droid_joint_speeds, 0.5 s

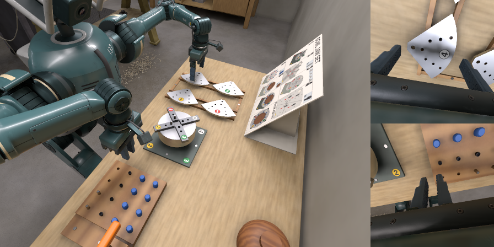R joints 133 50 -114 128 -62 83 -110, 329 -180 113, 0 0 -100, 0 -100 0, 16. L joints 137 85 -127 125 -82 96 -140, 331 365 58, 0 0 -100, 1 -100 0, 110. Torso joints 254. Base. Camera 592 -429 617, -24 62 -75, 91 40 5

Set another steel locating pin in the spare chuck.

[0.04, 0.89, -0.22, 0.33, -0.40, 0.29, -0.39, 0.85, 0.00, 0.00, 0.00, 0.00, -0.01, -0.01, 0.00, 0.00, 0.002, 0.000, 0.000, 0.000]
